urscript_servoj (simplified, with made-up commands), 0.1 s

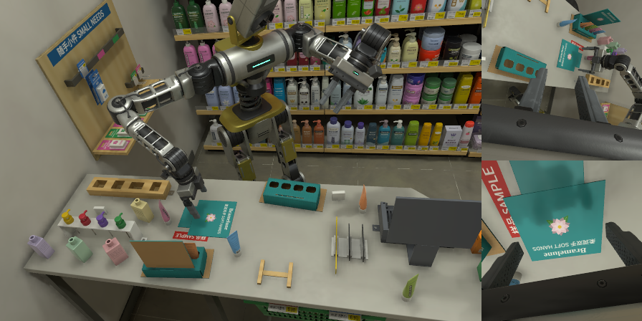R joints 81 95 -98 114 88 -68 144, 332 -420 84, 10 11 -99, -82 58 -1, 110. L joints 84 9 -33 68 -93 102 27, 516 -6 405, 0 -71 -71, -50 -61 61, 38. Torso joints 465. Base. Camera 1183 -550 1027, -69 25 -68, 47 87 -15
right: servoj([1.4211, 1.6550, -1.7046, 1.9952, 1.5386, -1.1812, 2.5147])
right: rq_move(0)
left: servoj([1.4586, 0.1642, -0.5738, 1.1925, -1.6148, 1.7761, 0.4709])
left: rq_move(166)
set_torso([0.465])
set_base([0.000, 0.000, 0.0000])

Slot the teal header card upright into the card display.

right: servoj([1.3652, 1.6715, -1.7339, 1.9543, 1.4683, -1.1800, 2.5240])
set_base([0.000, 0.000, -0.0002])
